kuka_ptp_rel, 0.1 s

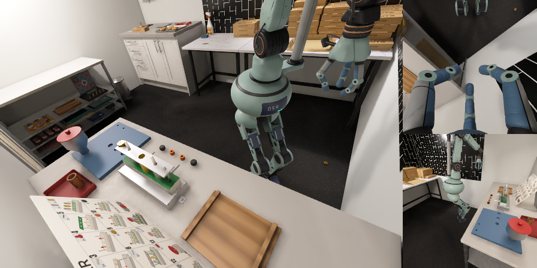R joints 0 -1 118 -1 55 -59, 361 1 1062, 0 -1 -100, 50 87 -1, 40, tips 0 -28 146, 24 14 147, -24 14 147. Torso joints 271. Base. Camera 773 -510 1397, -76 10 -65, 27 95 -17

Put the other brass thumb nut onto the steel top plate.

GRIP(40.3)
SET_base({forward -3.2, left 18.2, turn_left 2.18})
